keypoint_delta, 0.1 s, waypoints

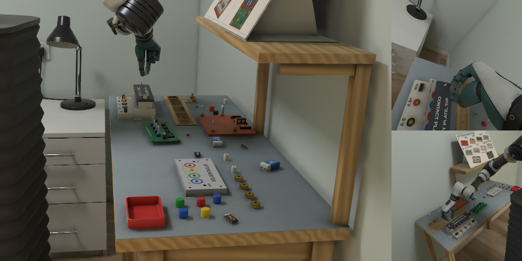R -167 354 1752, 0 100 0, 15 0 99, 17, tips 15 29 125, 24 60 126, 6 62 125, -10 43 56, -22 42 51. Base. Camera 474, 1 31 95, 100 -4 0

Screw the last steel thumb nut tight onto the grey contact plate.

R501500498501500515497499487t502513496i498492498m500494498r501499501l500500500 B509502509
